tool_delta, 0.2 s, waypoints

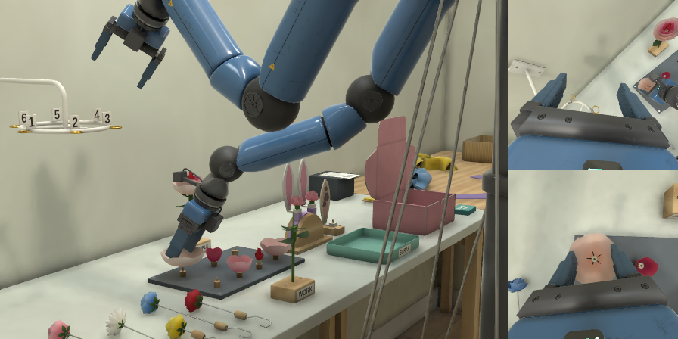R -158 445 1622, -46 87 19, 38 0 92, 63. L -267 51 1555, -51 72 47, 84 53 9, 94. Base. Camera 1296, 0 16 99, 100 0 0

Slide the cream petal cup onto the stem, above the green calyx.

R507500479500500500501 L500500500 B500500500
